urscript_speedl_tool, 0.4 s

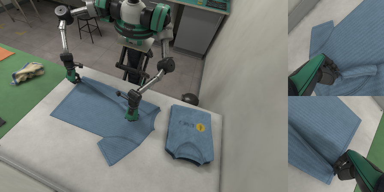R -445 821 721, 19 86 48, -33 51 -79, 0, tips 12 51 119, 18 54 125, 3 57 125, -12 51 122, -28 53 109. L -23 815 428, 17 89 43, 34 -46 82, 0, tips 13 -45 122, 18 -57 126, 3 -56 125, -12 -51 122, -28 -53 110. Base. Camera 856, 6 81 58, 100 -7 0

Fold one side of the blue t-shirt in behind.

speedl(in_tool([0.001, 0.005, -0.002, 0.04, 0.00, 0.00]), a=5) # right
rq_move(255) # right
set_thumb([0.000, 0.000, 0.000]) # right
set_index([0.000, 0.000, 0.000]) # right
set_middle([0.000, 0.000, 0.000]) # right
set_ring([0.000, 0.000, 0.000]) # right
set_little([0.000, 0.000, 0.000]) # right
speedl(in_tool([-0.001, 0.041, -0.021, -0.03, 0.00, 0.00]), a=5) # left
rq_move(254) # left
set_thumb([0.000, 0.000, 0.000]) # left
set_index([0.000, 0.000, 0.000]) # left
set_middle([0.000, 0.000, 0.000]) # left
set_ring([0.000, 0.000, 0.000]) # left
set_little([0.000, 0.000, 0.000]) # left
set_base([0.000, 0.000, 0.000])
